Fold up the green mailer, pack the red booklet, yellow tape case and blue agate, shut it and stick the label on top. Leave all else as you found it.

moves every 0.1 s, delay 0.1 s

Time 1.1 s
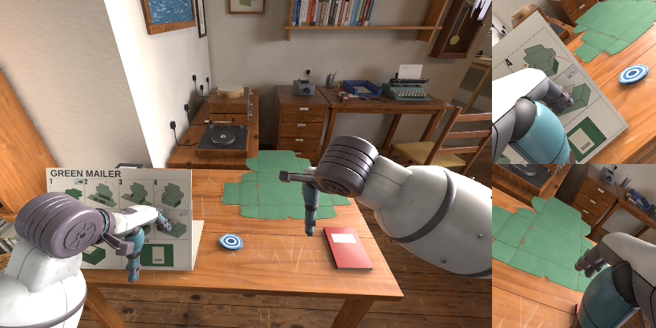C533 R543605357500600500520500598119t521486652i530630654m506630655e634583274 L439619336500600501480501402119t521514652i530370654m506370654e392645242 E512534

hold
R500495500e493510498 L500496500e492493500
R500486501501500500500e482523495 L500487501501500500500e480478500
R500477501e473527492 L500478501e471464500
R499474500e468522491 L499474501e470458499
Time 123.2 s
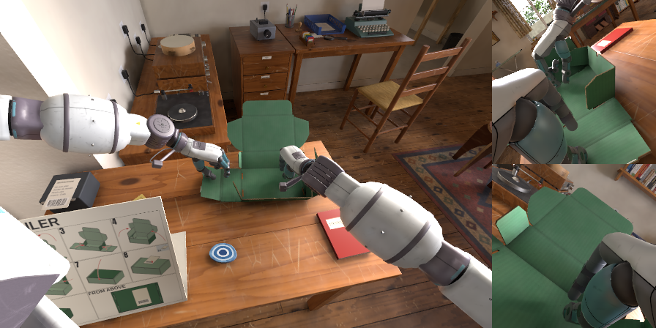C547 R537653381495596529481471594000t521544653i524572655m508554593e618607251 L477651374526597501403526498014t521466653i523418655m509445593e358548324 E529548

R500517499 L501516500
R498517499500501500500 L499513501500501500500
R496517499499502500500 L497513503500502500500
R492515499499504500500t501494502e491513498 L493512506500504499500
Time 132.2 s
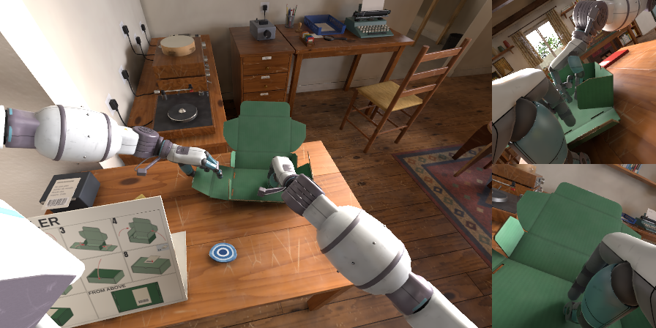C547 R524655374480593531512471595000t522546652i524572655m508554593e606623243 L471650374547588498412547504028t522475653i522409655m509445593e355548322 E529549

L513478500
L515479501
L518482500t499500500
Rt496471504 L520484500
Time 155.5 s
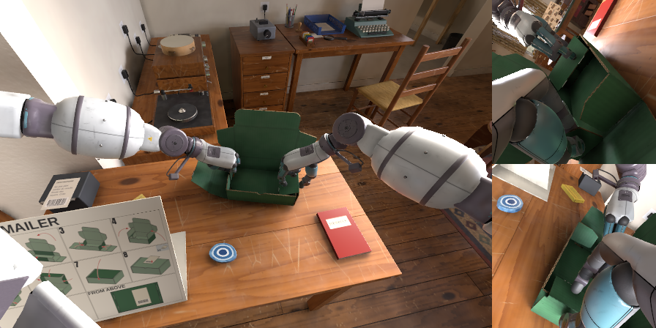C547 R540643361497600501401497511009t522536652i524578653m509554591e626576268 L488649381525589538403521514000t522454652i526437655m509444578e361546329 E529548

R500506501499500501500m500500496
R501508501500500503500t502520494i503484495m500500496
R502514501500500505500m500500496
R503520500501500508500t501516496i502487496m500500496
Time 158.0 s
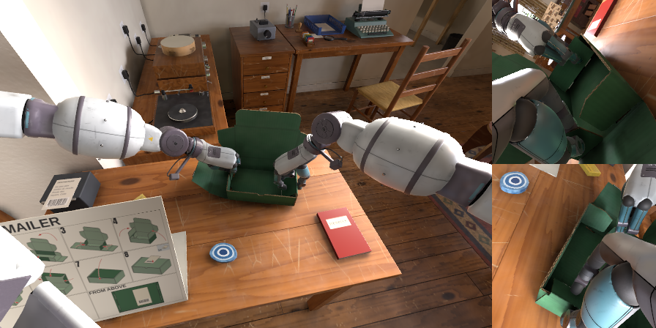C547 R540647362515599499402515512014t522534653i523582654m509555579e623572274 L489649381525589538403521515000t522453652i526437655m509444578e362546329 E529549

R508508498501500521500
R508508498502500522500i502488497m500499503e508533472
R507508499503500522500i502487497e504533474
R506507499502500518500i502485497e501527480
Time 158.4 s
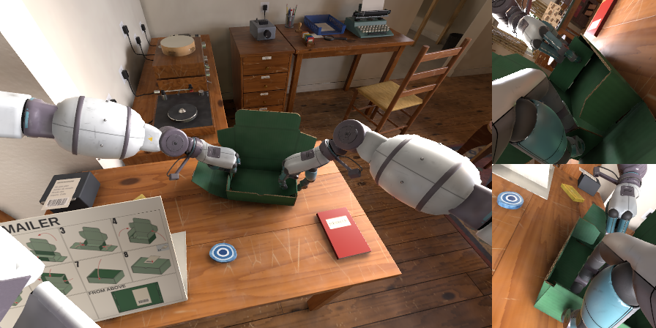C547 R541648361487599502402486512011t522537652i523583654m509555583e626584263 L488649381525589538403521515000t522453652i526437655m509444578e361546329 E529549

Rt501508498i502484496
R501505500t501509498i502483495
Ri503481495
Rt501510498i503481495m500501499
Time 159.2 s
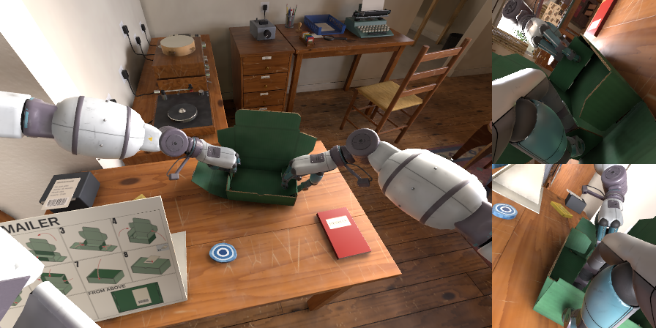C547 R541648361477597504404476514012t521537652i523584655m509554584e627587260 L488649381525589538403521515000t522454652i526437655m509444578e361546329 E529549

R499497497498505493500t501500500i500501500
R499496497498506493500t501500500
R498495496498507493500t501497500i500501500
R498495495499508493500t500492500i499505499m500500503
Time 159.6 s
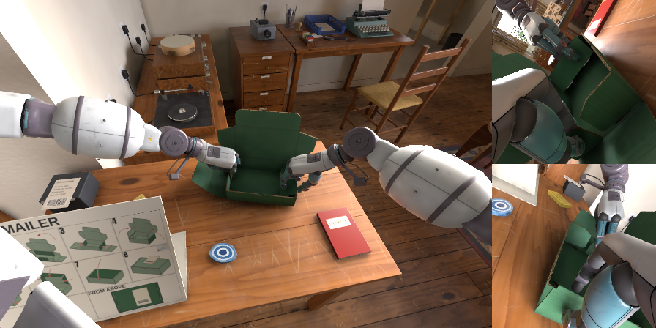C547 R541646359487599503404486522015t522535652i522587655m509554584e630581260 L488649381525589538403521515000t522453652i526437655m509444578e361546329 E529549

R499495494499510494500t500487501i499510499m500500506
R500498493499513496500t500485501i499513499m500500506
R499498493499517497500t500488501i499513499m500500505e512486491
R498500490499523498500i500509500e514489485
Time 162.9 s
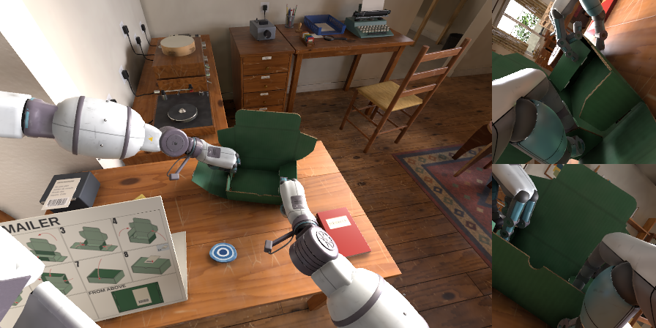C547 R532650353499580559498441580030t522522653i522589654m509556589e606635210 L488649381525589538403521515000t522453652i526437655m509444578e362546329 E529548

R500504501499501500500
R500500502494501500500
R499497502489500500500
R499494504486500500500
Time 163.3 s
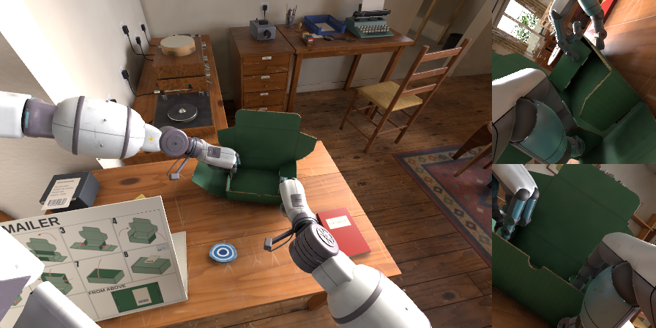C547 R532650353499585553498447585027t522524653i522589654m509555588e608633215 L488649381525589538403521515000t522453652i526437655m509444578e361546329 E529548

R499493504487500500500t500506499i500495499
R499495504491500500500t500507499i501494499
R500499503495500500500t501507499i501494499
R500502503t501508499i501494499m500500499e503496507
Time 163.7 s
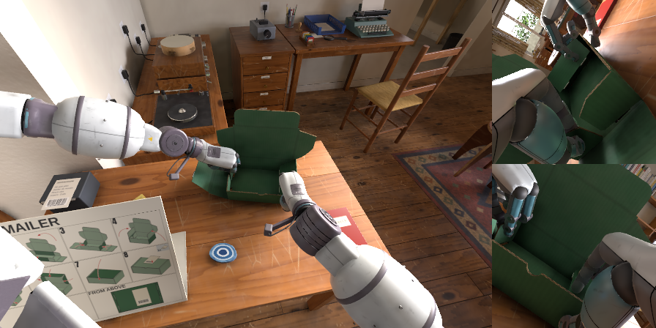C547 R532648354499591541498459591021t521528653i523585654m509554588e610629223 L488649381525589538403521514000t522453652i526437655m509444578e361546329 E529549

R500503502t501509499i501494499e503497504
Rt501509499i500494499m500500498e501499501
Rt501510498i500494499m500500498
R500500502t502510498i501493499m500500497
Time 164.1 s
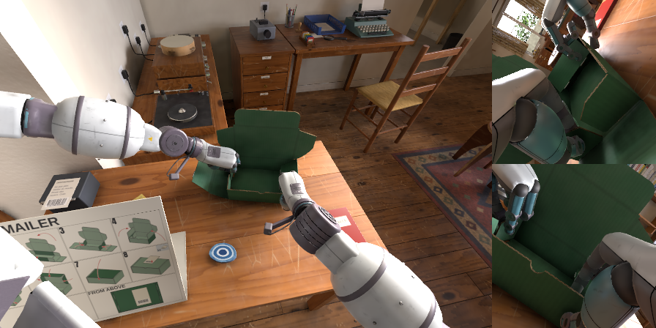C547 R532649354499591541498459591013t520533652i524579653m509554585e611628223 L488649381525589538403521514000t522453652i526437655m509444578e361546329 E529549

Rm500500496
Rt501504500i500500501m500500496
Rt501501500i499503501m500501497 Lt511477491i504524489
Rt501500501m500501500 Lt505489497i501511496
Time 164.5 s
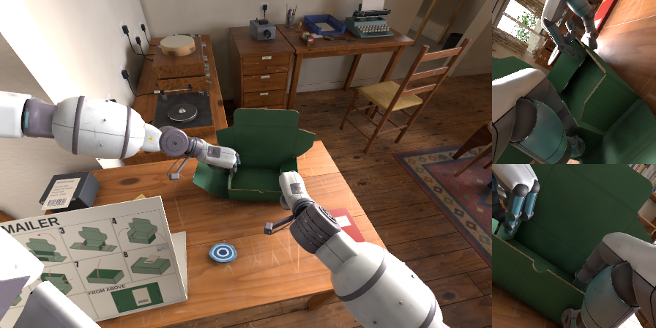C547 R532648354499591541498459591009t521536652i524576653m509555581e611628224 L488649381525589538403521514000t522453652i526437655m509444578e361546329 E529548

Rt501500501m500500502 Lt500501500i501500500
Rt500500501i499502501m500499504 Li501500500
Rm500499505 Lt501501500
Ri500501501m500500505 Lt501501500i500501500
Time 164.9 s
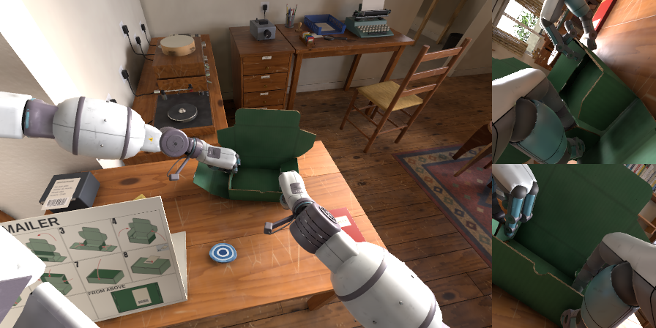C547 R532648354499591541498459591011t521535653i523579654m509554585e611628223 L488650380525590537403521514000t522455653i526435655m509444578e362546329 E529548

Rm500500504 Lt501502500i500499500
Rm500500503 Lt501506500i499495500m500501502
Rt500496500i499506500 Lt500510500i497485500m500501507
Rm500500502 Lt500514500i496478499
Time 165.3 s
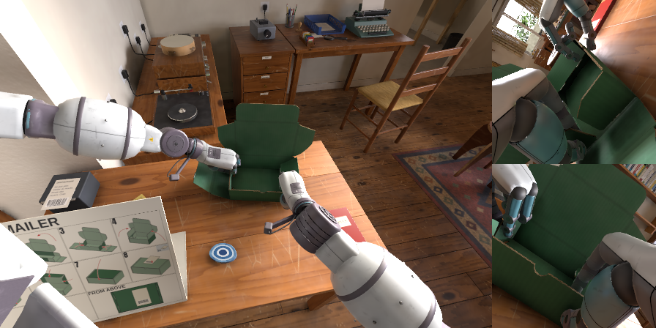C547 R532648354499591541498459591013t521534653i523581655m509554589e611628223 L489650380525590537403521515003t522462653i525431656m509445581e362547329 E529548

Rt500499500i499503500m500500503 Lt499510501i498484499m500500507
Rt500499500i499502500 Lt499504500i499494499
Rt500498500i499503500m499500502 L500500500
Ri499504500 L499489499498500501500t500499500m500500503
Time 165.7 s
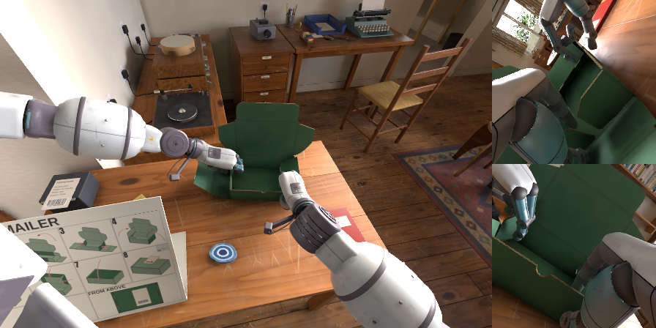C547 R532648354499591541498459591018t521531653i522585655m509554592e611628223 L489650380525590537403521515019t521470653i523417655m509445588e362547329 E529548

L499472497496499502500t500499500i500501500
L497457494492499502500t500498500m499500503
Ri500501500 L493453490487499501500t500497500m499500502
L482456486483500499500m500500502
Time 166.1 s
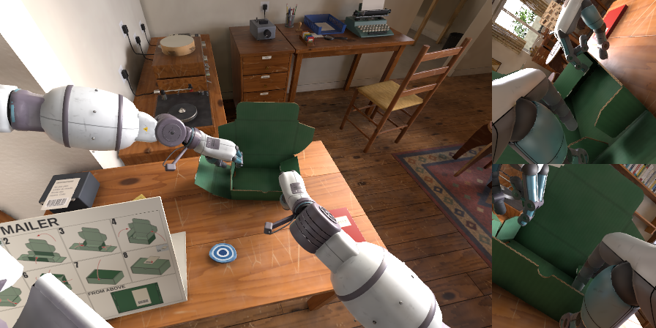C547 R532648354499591541498459591021t521530653i522589655m508554592e610628223 L487636377522593528403520512016t521468653i523417655m508445591e357542325 E529548

Ri500499500 L468461485482501498500m500500502
L456474486484501495500
L450486490487501493500
Ri500498500 L447498493490501491500
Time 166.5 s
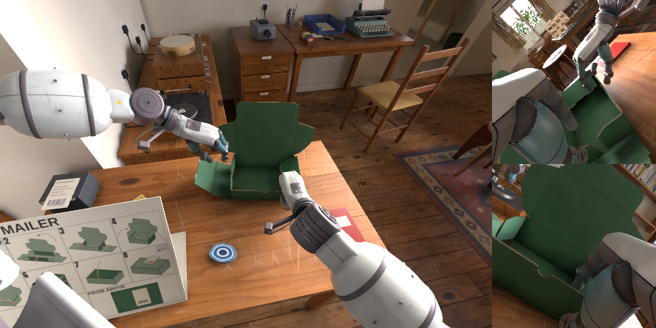C547 R532648354499591541498459591021t521530653i522589655m508554592e611628223 L472625371527596508404527508015t521467653i523417655m508445593e347539312 E529549

L448501495492501491500
L452508496493500492500e486500473
Ri500498500 L459514497495500492500e491502481
Ri500498500 L468520499496500493500e497503491
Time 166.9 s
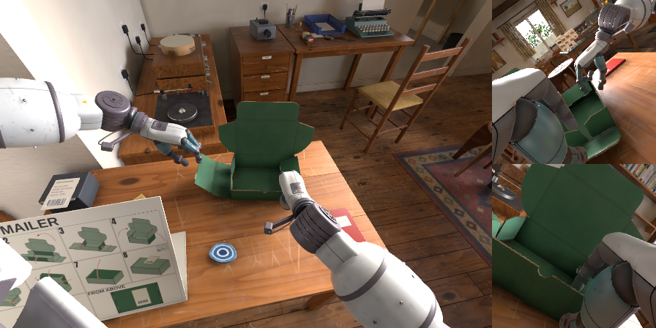C547 R532648354499591541498459591021t521530653i522588655m508554592e611628223 L453626369539592499408539505015t521467653i523418655m508445593e341538300 E529549

Ri500497500 L476521501498500494500e500501499
L483520502499500496500e503502503
L488517501500500497500e502503503
L493509501
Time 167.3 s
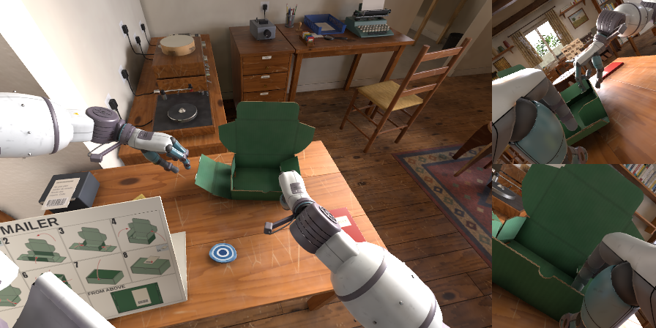C547 R532648354499591541498459591020t521530653i522587655m508554592e611628223 L446634369545589498411545505015t521467653i523418655m508445593e341540300 E529548

hold
hold
hold
Ri500498499
Ri499498499
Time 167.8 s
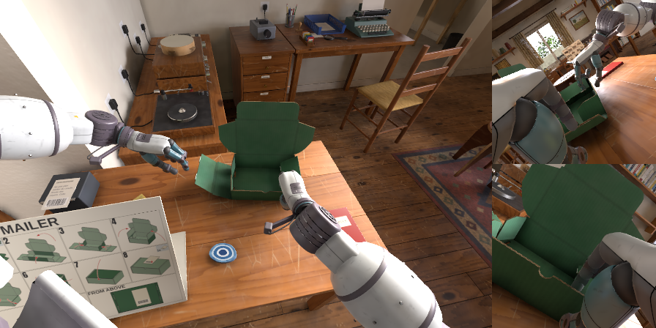C547 R532648354499591541498459591020t521530653i522586655m508554592e611628223 L445635369546589498411546505015t521467653i523418655m508445593e341540301 E529549

hold
L499500499
hold
L500499499
Ri499500500
hold
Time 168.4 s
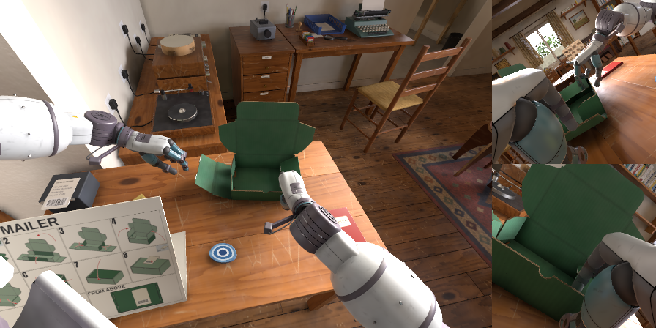C547 R532648354499591541498459591020t521530653i522586655m508554592e611628223 L445635369545589498411546505015t521467653i523418655m508445593e341540300 E529548

hold
L506497501500500501500
L514493503501500503500
L526486506502499505500
L534481508503498506500
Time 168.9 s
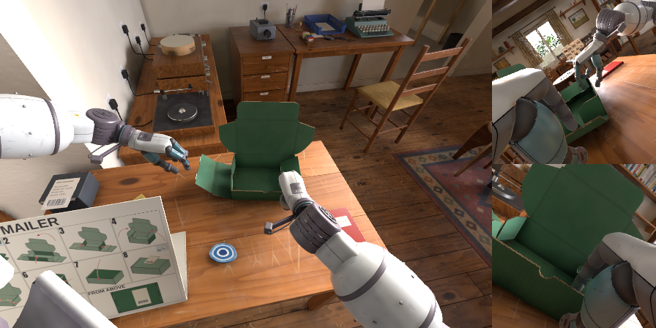C547 R532648354499591541498459591020t521530653i522586655m508554592e611628223 L449633370543590499410543505015t521467653i523418655m508445593e341539302 E529548

L543480510504498507500
L549485512506498508500
L553494514508498508500
Ri499500500 L553504516509498507500
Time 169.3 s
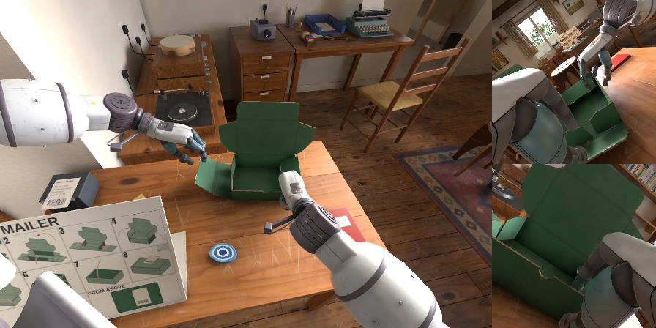C547 R532648354499591541498459591020t521530653i522587655m508554592e611628223 L466626374533594506406533505015t521467653i523418655m508445593e347540311 E529548

L550511516509499507500e529502540
L546515515509499506500e530498539
L535520512507499504500e528499533
L522527507504500503500e522505524
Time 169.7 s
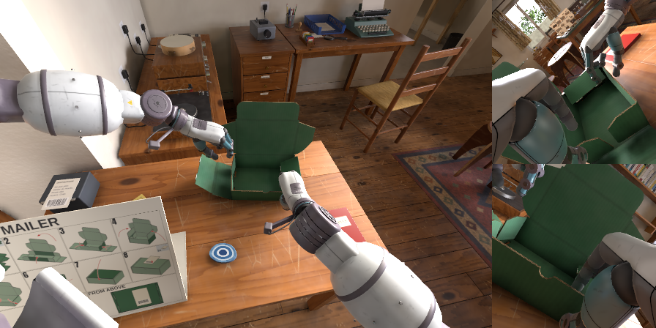C547 R532648354499591541498459591020t521530653i522587655m508554592e610628223 L485631381525595517403524507015t521467653i523418655m508445593e358540326 E529548

L509531503502500502500e515509515
Ri499500499 L502531500e509508509
L498526500
L499520500
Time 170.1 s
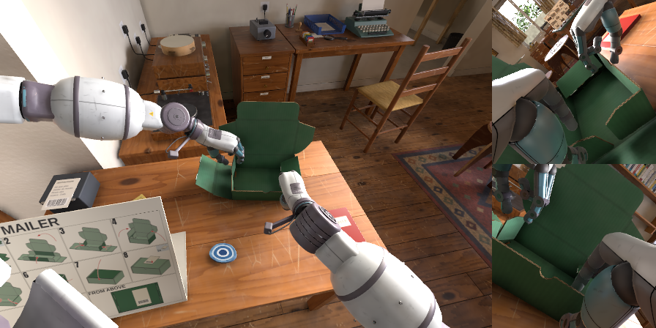C547 R532649354499591541498459591020t521530653i522587654m508554592e611628223 L489643382523595519403522507015t521467653i523418655m508445593e363543331 E529548

L500512500
hold
Ri499499500
hold
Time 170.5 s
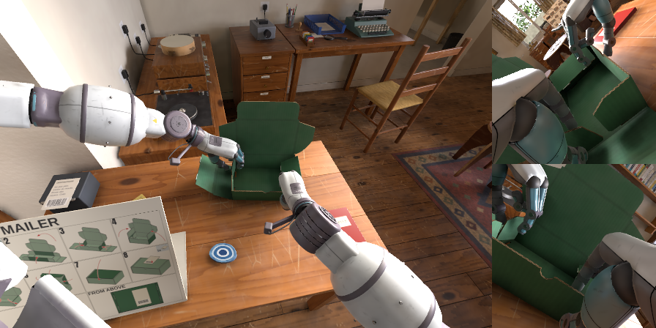C547 R532649354499591541498459591020t521530653i522587654m508554592e611628223 L489647382523595519403522507015t521467653i523418655m508445593e364544331 E529549

hold
Ri499499501 Lt500499500i500501500
Lt500496500i500504500
hold
Lt500496500i501504500
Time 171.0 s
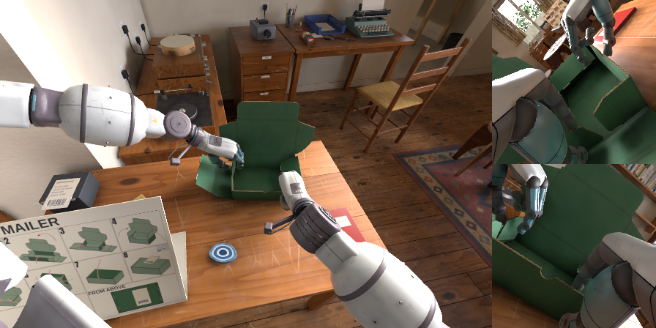C547 R532649354499591541498459591020t521530653i522587655m508554592e611628223 L489647382523595520403522507011t522464653i523420655m508445593e364544331 E529548

Lt500497500i501504500
Ri500499499 Lt500497500i501504500
Lt500497500i500504500
Lt500497500i500504500
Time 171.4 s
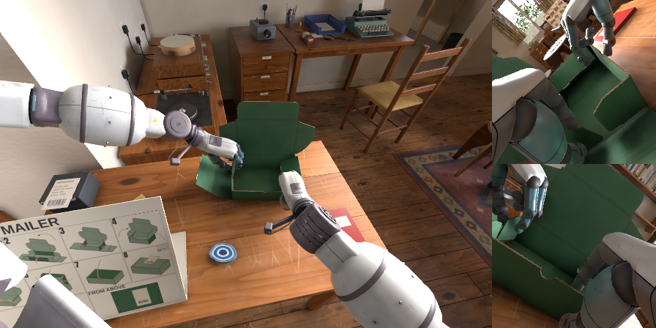C547 R532649354499591541498459591020t521530653i522587655m508554592e611628223 L489647382523595520403522507005t522460653i524425655m508445593e364544331 E529548

Lt499496500i500504500
Li500504500
Lt500496500i501504500
Lt500496500i500504500
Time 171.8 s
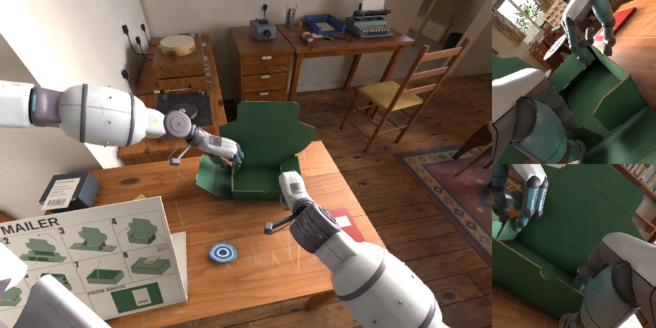C547 R532649354499591541498459591020t521530653i522587655m508554592e611628223 L489647382523595520403522507000t521456653i524430655m508445593e364544331 E529548

Lt500496500i500504500
Lt500496500i500504500
Lt500499499i500502499
Lt501489496i502512495m500500497
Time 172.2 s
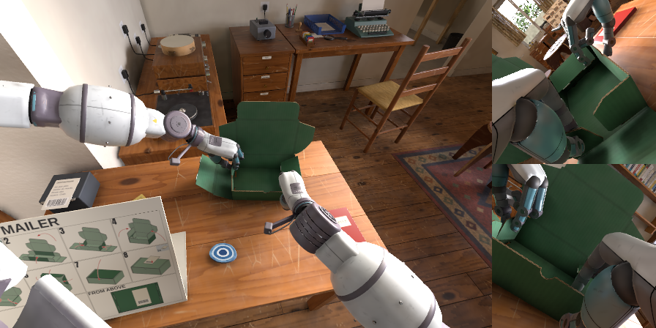C547 R532649354499591541498459591020t521530653i522587655m508554592e611628223 L489647382523595520403522507000t521453653i525433656m508445593e364544331 E529548

Lt503478491i504522490m500501496
Lt503474489i505525488m500500496
Ri499500500 L500500500m500500496
L500502499m500500496
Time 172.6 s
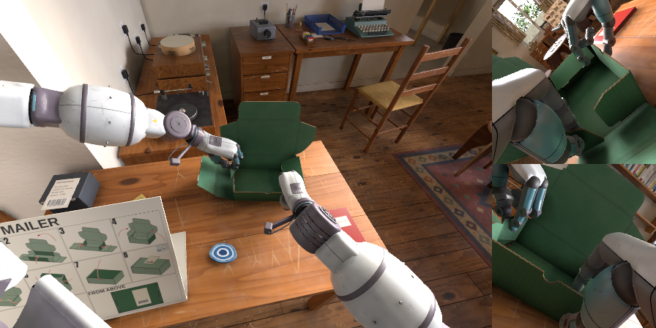C547 R532649354499591541498459591020t521530653i522586655m508554592e611628223 L489647382523595519403522507000t521451652i526435654m508446589e364544331 E529549

L500504499m500500496
L500505498t505476490m500500496
L500507498
L500507499m501500496
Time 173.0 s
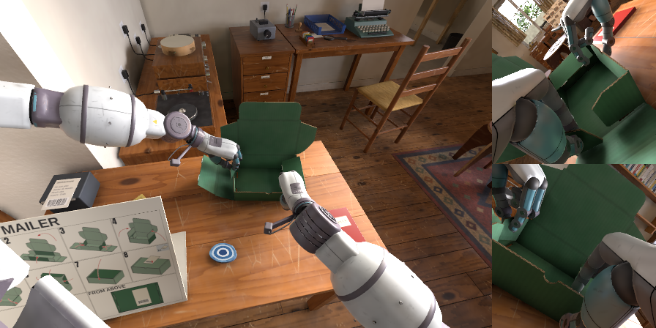C547 R532649354499591541498459591020t521530653i522587655m508554592e611628223 L489647382523595520403522507000t520451652i525435654m508445583e364545332 E529548

L500507500
L500507501500500500500m500499497
hold
hold
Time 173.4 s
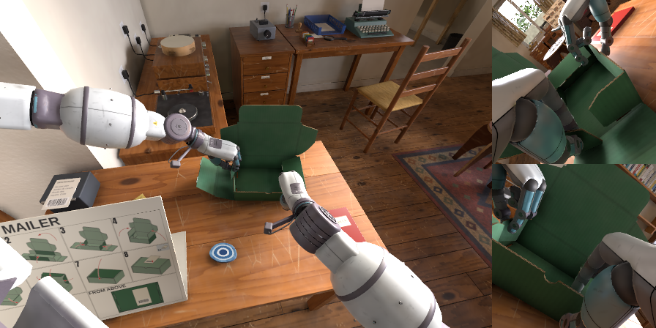C547 R532649354499591541498459591020t521530653i522587655m508554592e611628224 L489648381523595520403522507000t520451652i525435654m509445579e364545332 E529548

hold
L502506501
L504506501
L505506500
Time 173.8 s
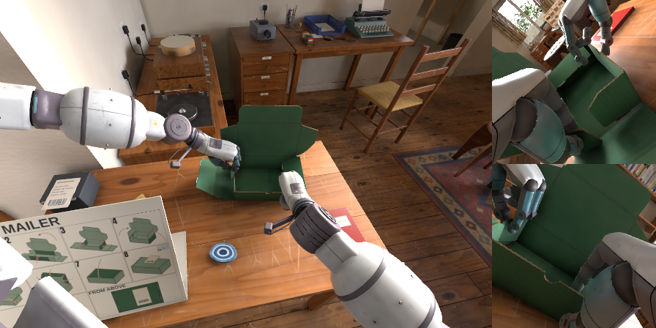C547 R532649354499591541498459591020t521530653i522587655m508554592e611628224 L489648381523595520403522507000t521451652i525435654m509444579e364545332 E529548

R501501501499499500500 L506506500
R505502502499496500500 L505507500
R510502503500494500500
R514500503500499500500 L502506500
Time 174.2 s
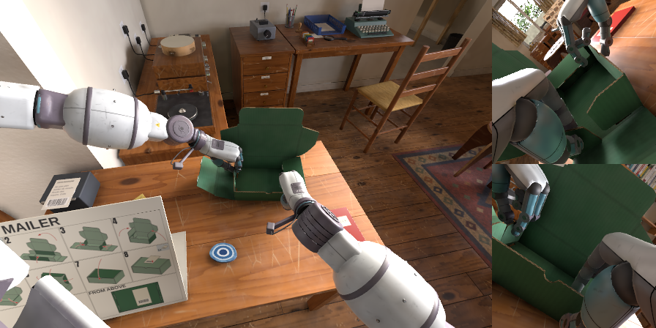C547 R533649355498591541494459591020t521530653i522587655m508554592e614626223 L491649381523595520403522507000t521450652i525434654m509444579e366545333 E529548

R514498502500506500500 L501506500
R513495501500511500500
R512493500500513500500
R510491500500514500500
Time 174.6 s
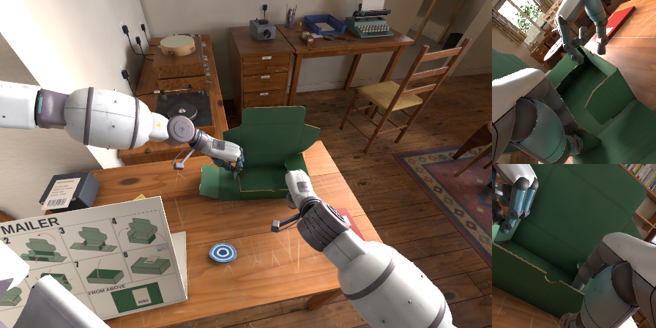C547 R538647355501591541503459591020t521530653i522587655m508554592e612628222 L491649381523595520403522507000t520450651i525434654m509444579e366545333 E529549

R509491502500515500500
R510493502500515499500e482511507 Lt507477491
R510495502499515499500e484509507
R508496501500512500500i500499500e486507506
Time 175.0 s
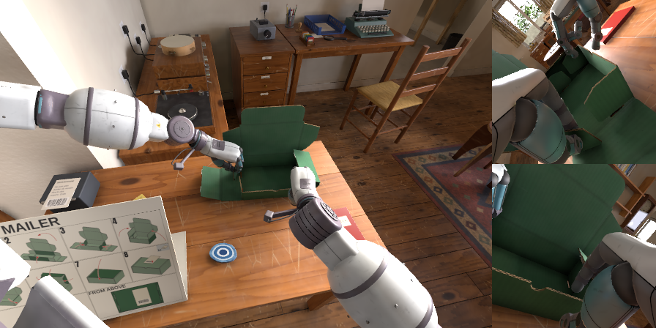C547 R542644355509591540521459589020t521530653i522587655m508554592e605632224 L491649381523595520403522507000t520450652i525434654m509444579e366545333 E529549

R506497501500509500500
R504503501
R502505502500502499500
R500506501
